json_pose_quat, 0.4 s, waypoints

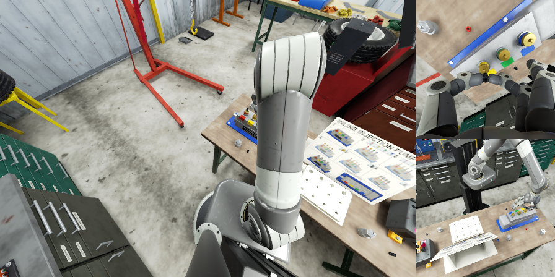R 594 98 184, -4 -2 -100, -86 -51 4, 8, tips 0 -17 157, 30 94 176, 0 15 161, -30 94 176. Base. Camera 2 180 820, 46 17 -87, 35 -94 0
{"arm": {"position": [0.594, 0.098, 0.184], "rotation": [0.019, 0.870, -0.492, -0.011], "gripper": 0.008, "thumb": [0.000, -0.017, 0.157], "index": [0.030, 0.094, 0.176], "middle": [0.000, 0.015, 0.161], "ring": [-0.030, 0.094, 0.176]}, "base": [0.000, 0.000, 0.000]}

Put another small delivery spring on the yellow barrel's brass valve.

{"arm": {"position": [0.595, 0.098, 0.172], "gripper": 0.000, "thumb": [0.000, -0.011, 0.153], "index": [0.030, 0.095, 0.176], "middle": [0.000, 0.006, 0.157]}}
